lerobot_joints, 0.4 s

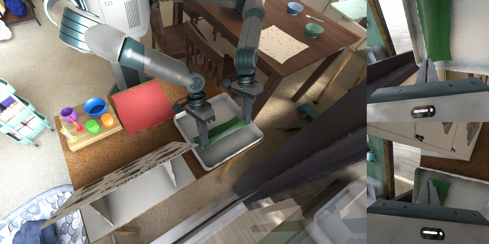R joints 110 0 -127 70 93 -52 162, 809 34 86, 48 0 -88, -88 0 -48, 4. L joints 99 38 -105 86 74 -62 -35, 810 257 86, 49 0 -87, -87 -1 -49, 4. Torso joints 561. Base. Camera 1026 -227 750, -43 30 -85, 51 86 5
{"right_j1.pos": 109.5, "right_j2.pos": -0.4, "right_j3.pos": -127.1, "right_j4.pos": 69.8, "right_j5.pos": 93.4, "right_j6.pos": -52.1, "right_j7.pos": 162.2, "right_grip.pos": 3, "left_j1.pos": 99.1, "left_j2.pos": 37.5, "left_j3.pos": -105.3, "left_j4.pos": 85.6, "left_j5.pos": 74.3, "left_j6.pos": -61.9, "left_j7.pos": -35.5, "left_grip.pos": 3, "t1.pos": 561.2, "forward.pos": 0.0, "left.pos": 0.0, "turn_left.pos": 0.0}

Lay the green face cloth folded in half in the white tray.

{"right_j1.pos": 101.0, "right_j2.pos": -2.2, "right_j3.pos": -124.7, "right_j4.pos": 58.0, "right_j5.pos": 88.8, "right_j6.pos": -51.0, "right_j7.pos": 156.9, "right_grip.pos": 0, "left_j1.pos": 93.9, "left_j2.pos": 33.3, "left_j3.pos": -105.4, "left_j4.pos": 75.7, "left_j5.pos": 71.6, "left_j6.pos": -55.8, "left_j7.pos": -38.5, "left_grip.pos": 0, "t1.pos": 561.5, "forward.pos": 0.0, "left.pos": 0.0, "turn_left.pos": 0.0}
